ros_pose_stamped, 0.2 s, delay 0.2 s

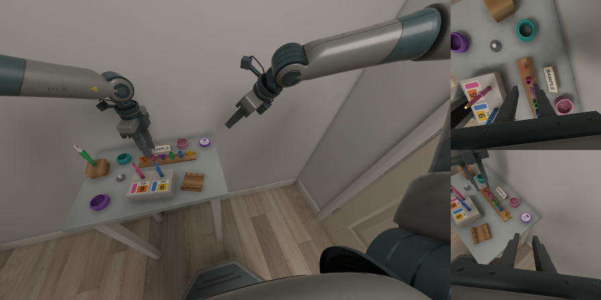R 576 -155 202, 43 36 -83, 64 -76 0, 32. L 621 181 86, -1 0 -100, 98 -20 -1, 36. Base. Camera 134 -20 529, 67 -16 -72, -24 -97 0
right_pose: {position: {x: 0.5756, y: -0.1547, z: 0.2016}, orientation: {x: -0.897, y: -0.328, z: -0.278, w: 0.101}}
right_gripper: {position: 0.0324}
left_pose: {position: {x: 0.6208, y: 0.1813, z: 0.0862}, orientation: {x: -0.776, y: -0.631, z: 0.002, w: 0.003}}
left_gripper: {position: 0.0363}
base: {forward: 0.0000, left: 0.0000, turn_left: 0.000}

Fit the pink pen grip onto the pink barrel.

right_pose: {position: {x: 0.5758, y: -0.1548, z: 0.2015}, orientation: {x: -0.897, y: -0.328, z: -0.278, w: 0.102}}
left_pose: {position: {x: 0.6314, y: 0.1855, z: 0.0713}, orientation: {x: -0.725, y: -0.689, z: 0.000, w: 0.000}}
base: {forward: 0.0001, left: -0.0001, turn_left: 0.000}
